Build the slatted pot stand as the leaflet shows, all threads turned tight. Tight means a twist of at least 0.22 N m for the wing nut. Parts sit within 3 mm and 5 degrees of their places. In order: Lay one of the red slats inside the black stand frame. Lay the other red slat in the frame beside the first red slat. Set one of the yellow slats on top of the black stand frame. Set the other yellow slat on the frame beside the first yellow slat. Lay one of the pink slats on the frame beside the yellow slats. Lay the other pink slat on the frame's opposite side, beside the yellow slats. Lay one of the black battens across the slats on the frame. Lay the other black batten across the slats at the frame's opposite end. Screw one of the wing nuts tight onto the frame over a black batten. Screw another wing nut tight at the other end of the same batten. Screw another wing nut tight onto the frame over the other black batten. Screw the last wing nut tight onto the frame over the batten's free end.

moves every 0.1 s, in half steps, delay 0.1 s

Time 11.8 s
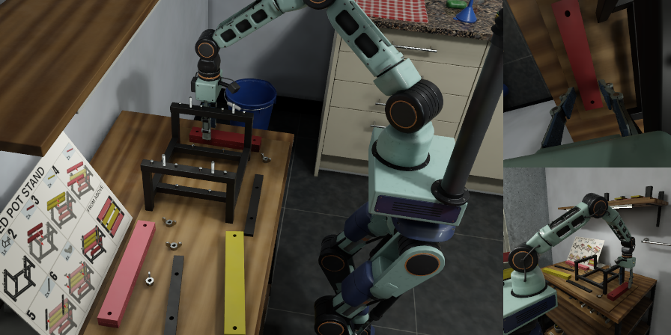C539 R476753602501600500482500402055e545632585

hold
hold
R500500500500500500478
hold
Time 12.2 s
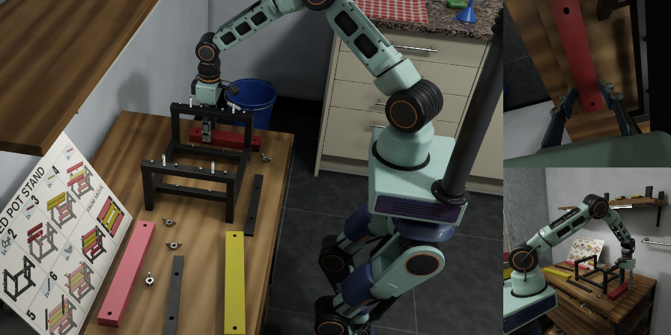C539 R476753602501600500482500402052e545632585

hold
hold
hold
hold
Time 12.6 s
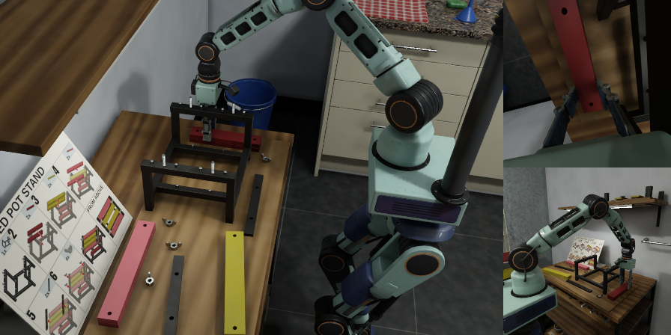C539 R476753602501600500482500402044e545632585

hold
hold
R500474500
R500446500500496500500
R500420498500488500500
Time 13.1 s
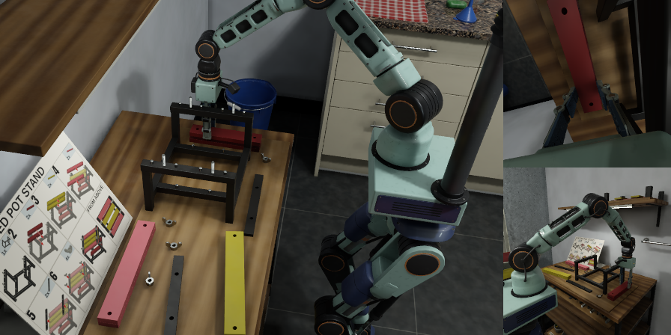C539 R476747602500600500483500401044e547629584

R500406498500478500500
R500398500500472498500
R500394500500468498500
R500396498500466498500
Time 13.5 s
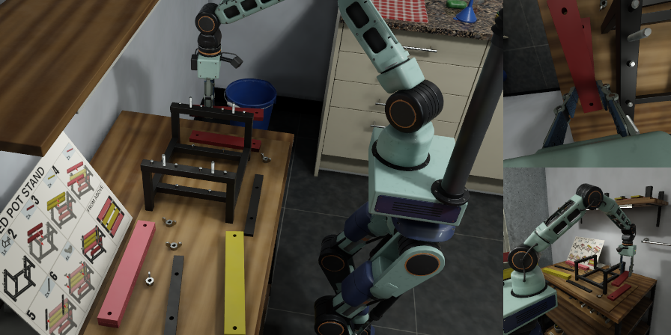C539 R476726601500600500503500400044e554621581

R500400498500466500500e526476495
R497404490500466500500
R498420482500468498500
R488442459500468498500
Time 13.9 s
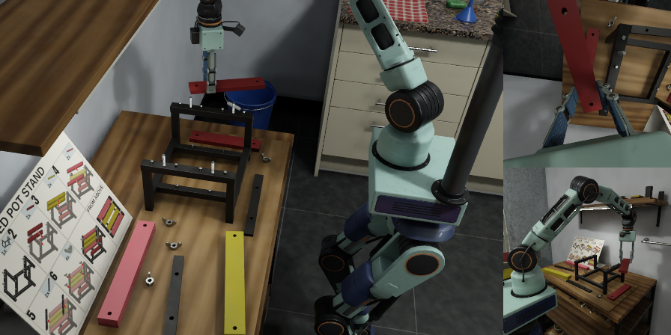C539 R475705599500600500529500404044e559615579

R484468440500470498500
R478486424500468500500
R477498416500464500500
R476506412500464500500
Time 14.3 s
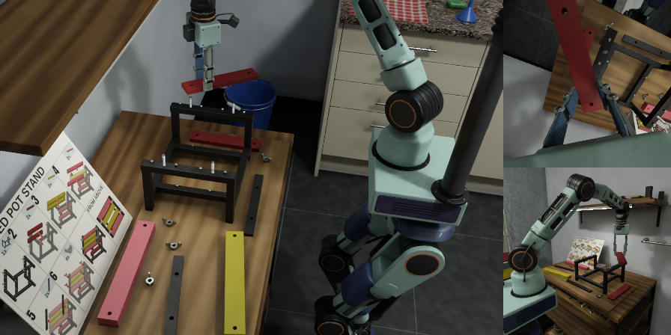C539 R471701584501600501552500415044e557614574

R476508412498464500500
R476510414498464500500e478510487
R477512416500466500500e474512487
R476512412500466500500
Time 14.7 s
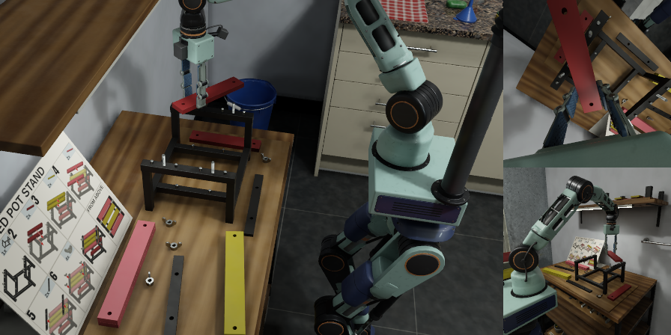C539 R465703563501600501575500434044e552616570

R476512410498464500500
R476518410498464500500
R476526414500466500500
R481544434500470500500
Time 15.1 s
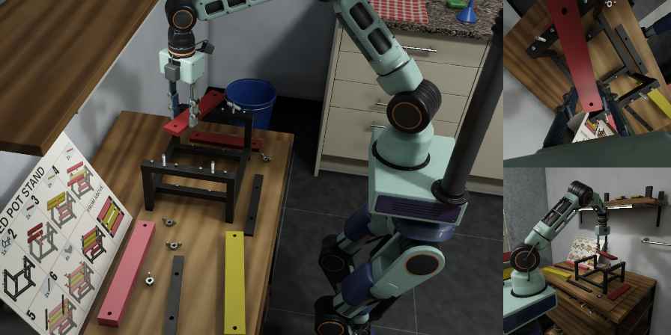C539 R461707546501600500589499454044e544619565

R488562459500472500500
R496582484498472500500
R497596496498472502500
R500592500500476502500e478536519
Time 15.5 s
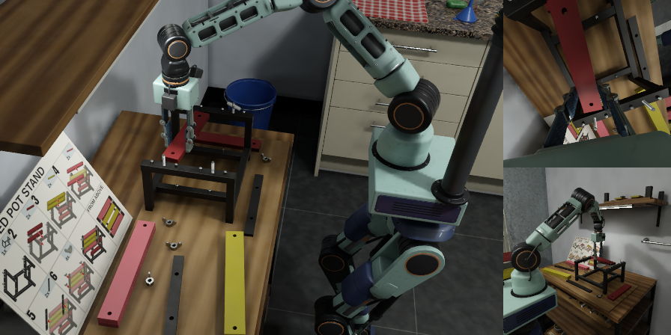C539 R459724540501600500597499474044e538626565

R500576500500482500500
R500556502500490500500
R500536502
R500516500
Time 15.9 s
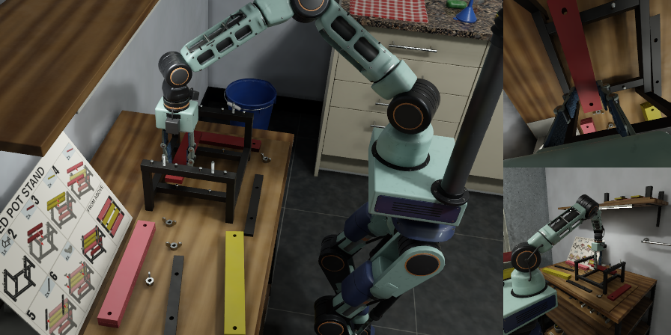C539 R459738540501600500599499483044e535632568

R500504500
hold
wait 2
R502502500
R502508500500498500500
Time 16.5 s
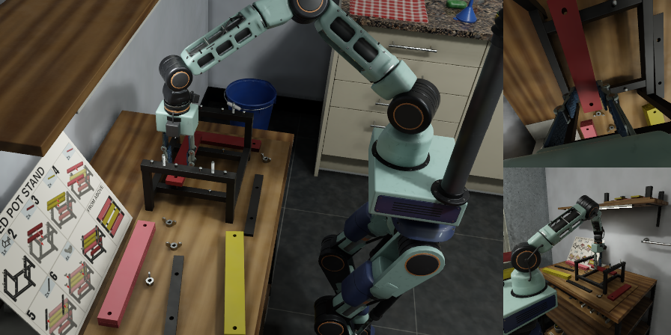C539 R459738540500600500598500483044e534632568

R502510500
R502512500
R502510500
R502510500
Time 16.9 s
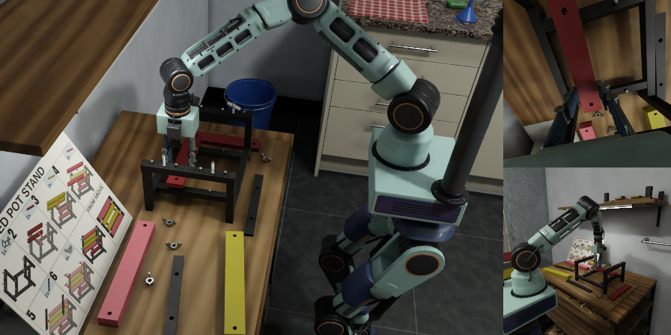C539 R460741540500600500599500484044e534633568

R500512500
R500512500
R500512498
R500508500
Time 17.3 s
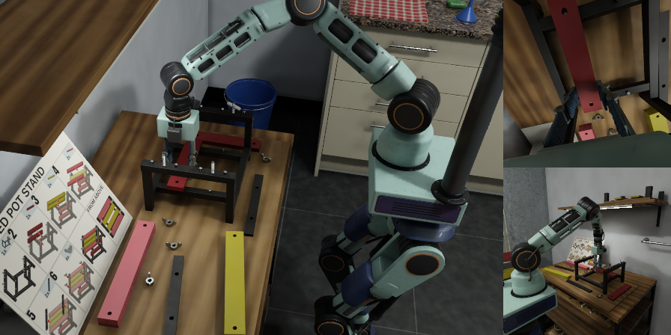C539 R460743540500600500599499484044e533634568

R500504500
hold
hold
R500502500500500500515
hold
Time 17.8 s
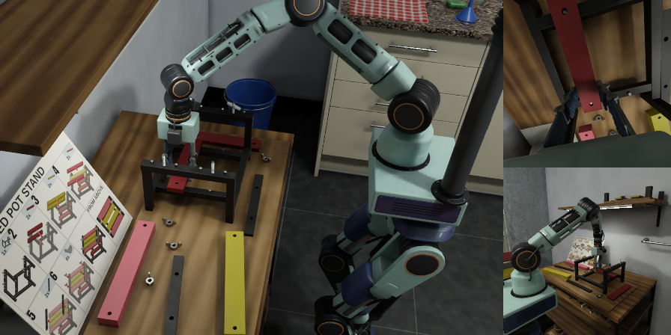C539 R460744540500600500599500484044e533634568

hold
hold
R500494502
R500472502
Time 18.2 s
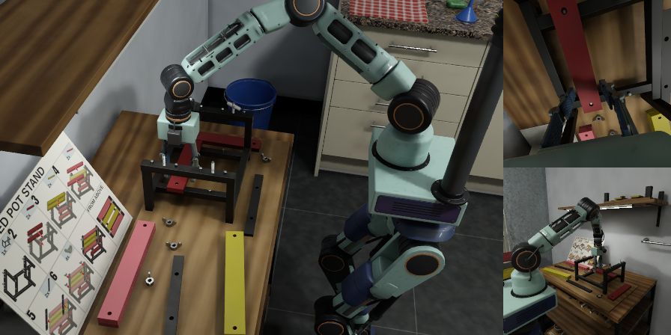C539 R460744540500600500599500484059e533634568

R503444506500506500500
R508416515500520500500
R512402529500532500496
R518398546500540500500
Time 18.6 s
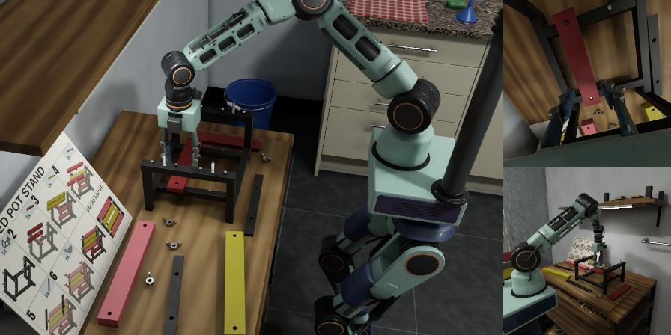C539 R461730543500600500596500474059e540625567

R526406559500544500500
R530420575500548500500e552458515
R536434588500552498500
R541454595500552498500
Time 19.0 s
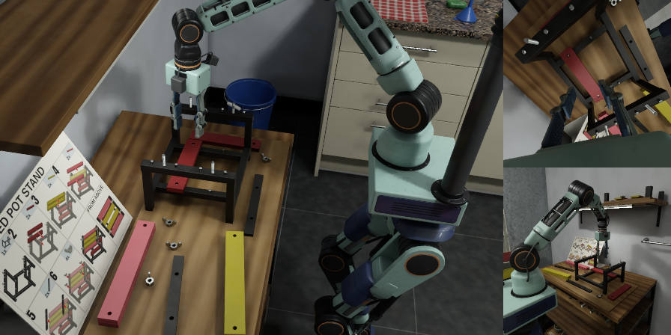C539 R467710557499600500581501442055e552615570

R544466601500554500500
R544482605500554500500
R545500607500554498500
R546522605500554498500
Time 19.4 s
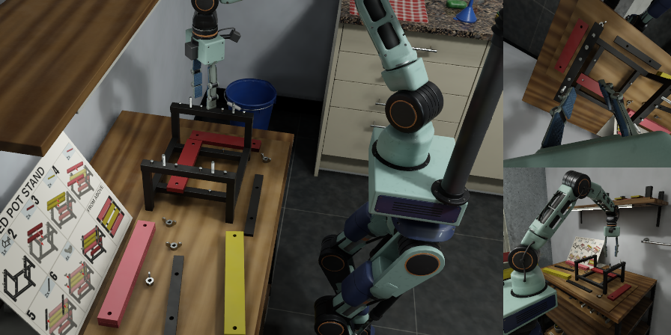C539 R476704579500600500551500414055e562610573

R545542597500554500500
R541564583502552500500e510512531
R535584564502548500500
R526602541502546500500
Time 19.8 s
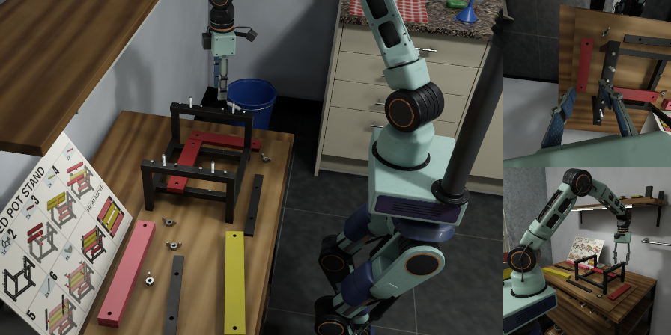C539 R485715599500600500513500401055e564612579

R516606516500540500500
R505594493500532500500
R500574484502522500500
R498552482502510500500
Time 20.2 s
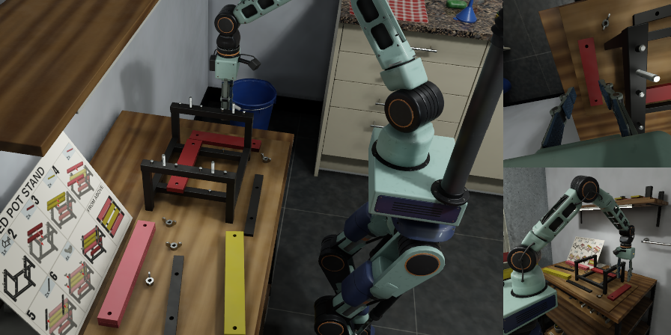C539 R488737602500600499485499401055e558618582

R498532488
R499514494
hold
hold
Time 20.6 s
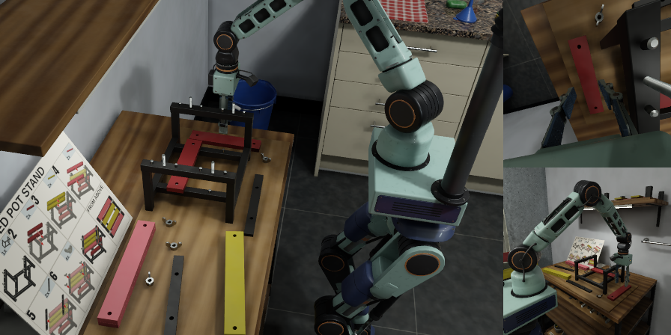C539 R488743599501600500482500402055e556620582

hold
R502522500
R502544500
R500554500
